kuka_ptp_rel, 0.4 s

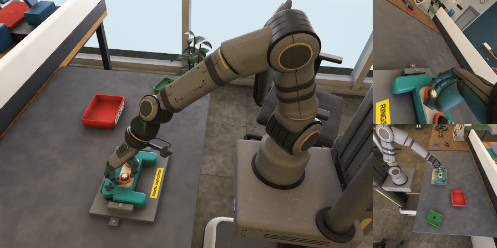R joints 141 -13 148 122 60 24 -75, 471 115 942, 0 -1 -100, 84 54 -1, 25, tips 13 21 104, 20 57 105, 5 59 105. Torso joints 546. Base. Camera 263 524 1560, 8 -71 -70, -99 -13 1

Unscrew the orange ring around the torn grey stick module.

PTP_REL {A1 -1.58, A2 -21.08, A3 -14.15, A4 -22.04, A5 1.57, A6 44.65, A7 -36.94}
GRIP(10.2)
